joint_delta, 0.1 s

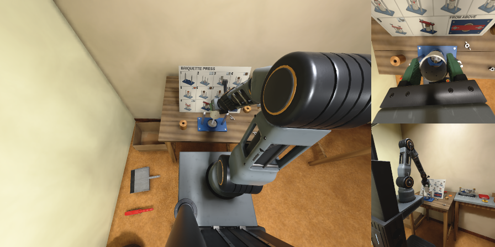R joints 4 5 143 49 7 121, 415 -6 1020, 45 6 -89, 15 -99 1, 57. Torso joints 584. Base. Head 0 62. Camera 5 166 1593, 47 0 -88, 0 -100 0

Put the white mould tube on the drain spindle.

R500525504730485269490 B500500500 E500499
